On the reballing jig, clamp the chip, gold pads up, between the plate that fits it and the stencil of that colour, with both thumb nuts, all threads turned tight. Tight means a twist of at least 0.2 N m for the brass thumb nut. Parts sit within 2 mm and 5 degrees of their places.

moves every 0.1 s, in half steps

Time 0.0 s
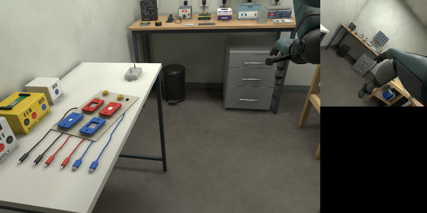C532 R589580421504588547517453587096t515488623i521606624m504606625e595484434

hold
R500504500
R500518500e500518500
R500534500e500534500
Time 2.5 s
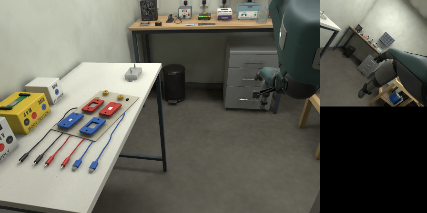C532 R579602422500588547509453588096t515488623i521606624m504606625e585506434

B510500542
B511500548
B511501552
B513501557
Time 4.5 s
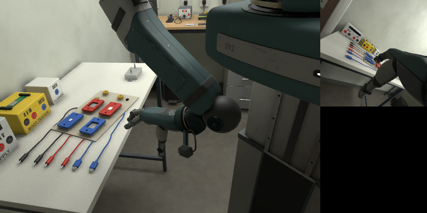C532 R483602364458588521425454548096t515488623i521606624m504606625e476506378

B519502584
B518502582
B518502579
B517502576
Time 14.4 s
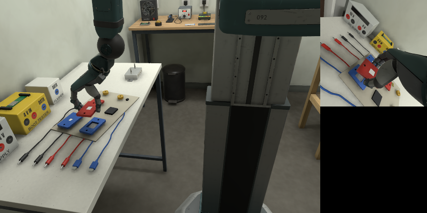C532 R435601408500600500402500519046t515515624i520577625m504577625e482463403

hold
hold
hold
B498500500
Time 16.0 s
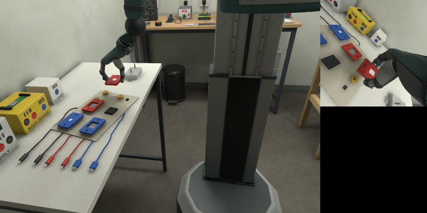C532 R448601466500600500402500519046t515515624i520577625m504577625e495463457

B429500500
B430500500
B433500500
B438500500
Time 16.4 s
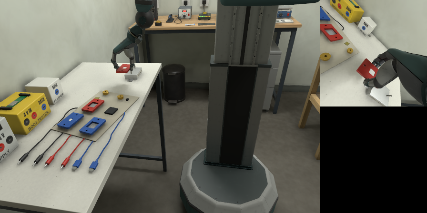C532 R454601495500600500402500519046t515515624i520577625m504577625e501463486

B443500500
B449500500
B457500500
B465500500
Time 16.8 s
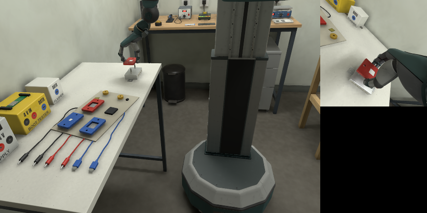C532 R459601515500600500402500519046t515515624i520577625m504577625e506463507

B473500500
B482500500
B491500500
hold
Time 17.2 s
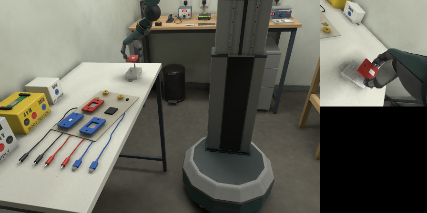C532 R460601521500600500402500519046t515515624i520577625m504577625e508463516

hold
hold
hold
R498510489500498500500
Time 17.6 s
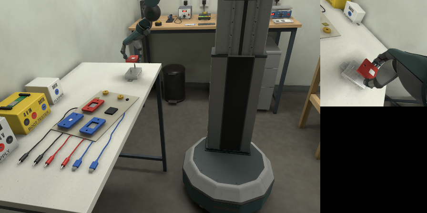C532 R460601521500600500402500519046t515515624i520577625m504577625e507463516

R494522475500496500500
R494526475500496500500
R496524487
R499514494500498500500
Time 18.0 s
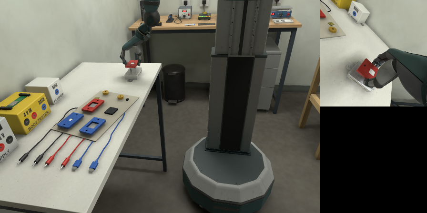C532 R459607517500600499401500516046t515515624i520577625m504577625e505467513

R498504498t500521496i500487498
hold
hold
hold
hold
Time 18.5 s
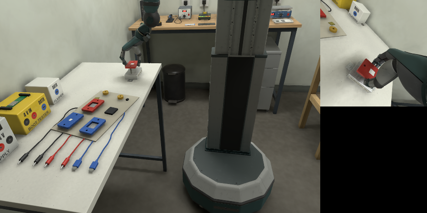C532 R459607517500600500401500516046t515515624i521577625m504577625e505468513

hold
R500500498
hold
R498500498
R498502498
R500506498
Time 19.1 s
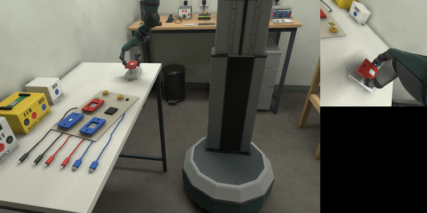C532 R459607516500600500401500516046t515515624i521577625m504577625e505468513

R502510500
R500510500500502500500
R500510500
R500510500
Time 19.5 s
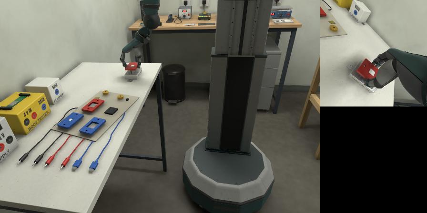C532 R459610516500600499401500516046t515515624i521577625m504577625e505471513

R500512500500500500500
R500512500
R500510498
R500510498
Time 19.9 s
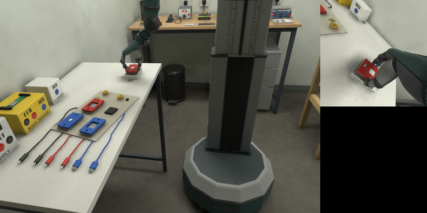C532 R459612516500600499401500516046t515515624i521577625m504577625e504473513

R500512500
R500510500
R502510500
hold
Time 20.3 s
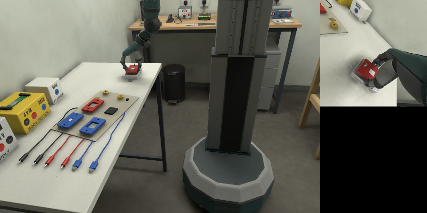C532 R459613516499600499401499516046t515515624i521576625m504576625e504474513

R500500500
R500500500500500498500
hold
hold
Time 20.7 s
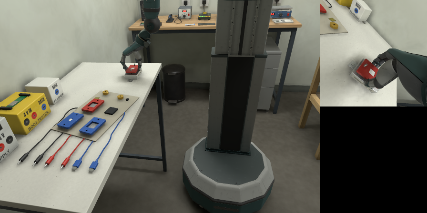C532 R459613516499600499401499516046t515515624i521576625m504576625e504474513

hold
hold
R500502500
R502506500
R502508500t502521496i500488498
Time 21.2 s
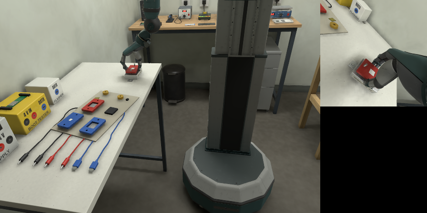C532 R459613516499600499401499516046t515515624i521576625m504576625e504474513

hold
R502508500
hold
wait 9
R502506500t501513498i500493499m500496500
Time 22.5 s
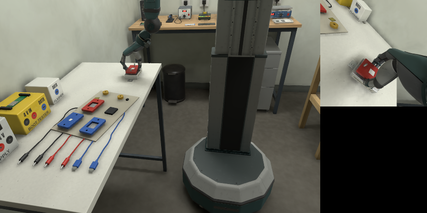C532 R459613516499600500401499516046t515515624i521576625m504576624e504474513

R502504500t500502500i500499500m500499500
Rt500498500i500502500m500502500
R500502500t500497500i500504500m500504500
R500492500t500493500i500509500m500509501
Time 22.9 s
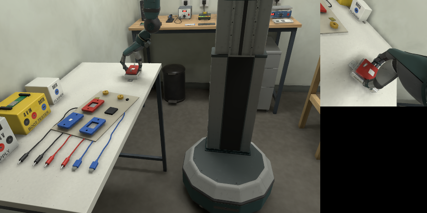C532 R459613516499600499401499516051t516512624i521578625m504577624e504474513

R500478500t500493500i500510500m500511501
R500464498t500496500i500506500m500507501
R500454498500498498500m500502500
R500454500
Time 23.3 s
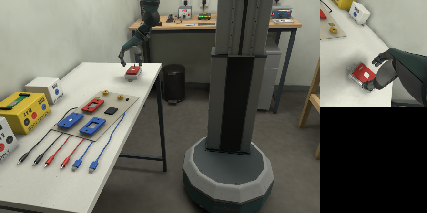C532 R459605516500600500401500516065t515507624i521587625m504587625e505468513

R500460500
R500478500
R500492500
hold
R500500500
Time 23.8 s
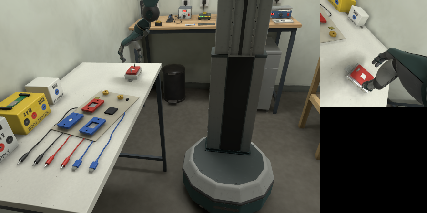C532 R459601516500600500401500515065t515507624i521587625m504587625e507462513

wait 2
Rt504503501i500503500m500501500
Rt529518499i501515498m500511501
Rt551542487i503539487m500530499
Rt551564469i505546478m500551488
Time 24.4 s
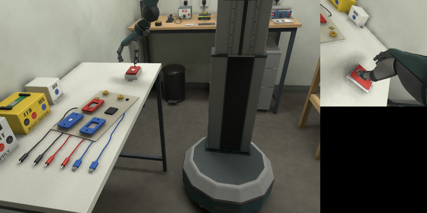C532 R459601516500600500401500515063t555531620i523613620m504606626e507463513

Rt522574455i504535479m500552478
Rt492561460i502518486m500537478
Rt483537475i501509492m500514489
Rt486516490i501506493m500506494
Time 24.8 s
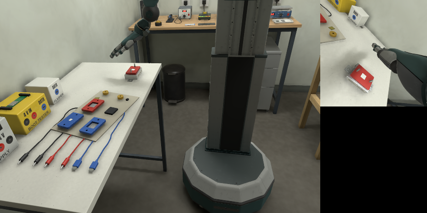C532 R459601516500600500401500515029t561601575i526641600m504651605e507463513

Rt493505498
Rt496502500 B504500500
Ri500501499 B513500500
B522500500
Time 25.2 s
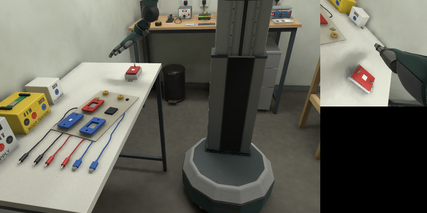C532 R458601513500600499401500516029t556604574i527643596m504653602e507463511

B521500500
B511500500
Rt501499500
hold
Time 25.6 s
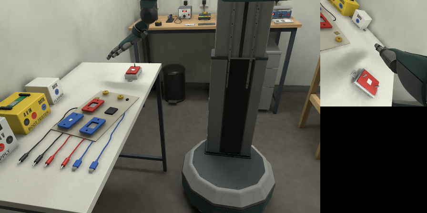C532 R457601509500600500401500515029t556604574i527643597m504653602e505463505

Rt499500500
Rt499500500
hold
hold
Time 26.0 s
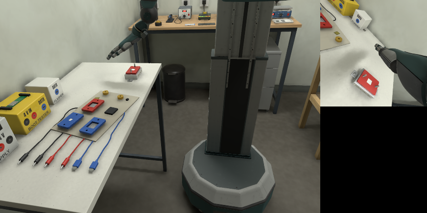C532 R457601509500600500401500515029t555604574i527643597m504653602e505463505

Rt501500500
hold
hold
R500500498
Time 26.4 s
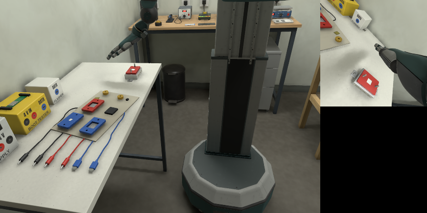C532 R457601509500600500401500515029t556604574i527643597m504653602e505463505

R497500485500494498500
R490502466503486494500
R485502447505480493500
R484502432506476491500
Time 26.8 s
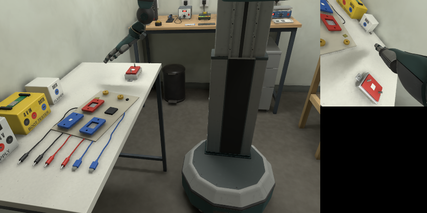C532 R455601501504600503400504505029t556604574i527643597m504653602e505463501

R485502426506474491500
R486502422506474491500
R488502421506472491500
R490502421506472491500
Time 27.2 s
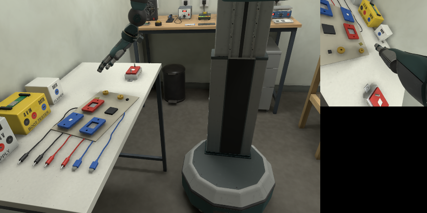C532 R453602487510599508401510487029t556604574i527643597m504653602e504463491

R491500423506474491500
R495500428506476491500
R498500443503482494500
R499500459503488496500
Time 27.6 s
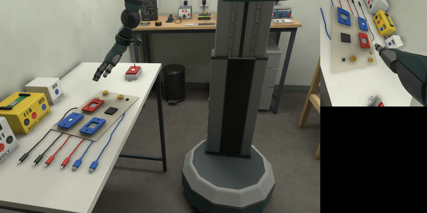C532 R452602472514598514406518470029t556604574i527643597m504653602e505464483

R500500478
R499500492500498500500
hold
hold
R498504502503494496500
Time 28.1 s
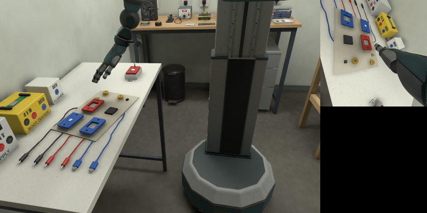C532 R451602470514598515407518469029t556604574i527643597m504653602e505465481

R495508505507488493500
R490512508510480490500
R486514510513476486500
R484516509513474484500
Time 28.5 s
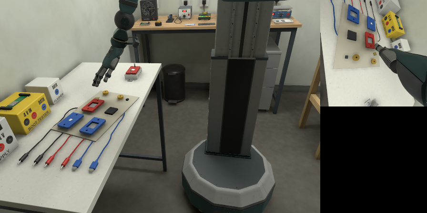C532 R450604472519595524413527459029t556604574i527643597m504653602e504468481

R482516509513472486500
R482516509511472486500
R482514507510476488500
R485516503506482491500
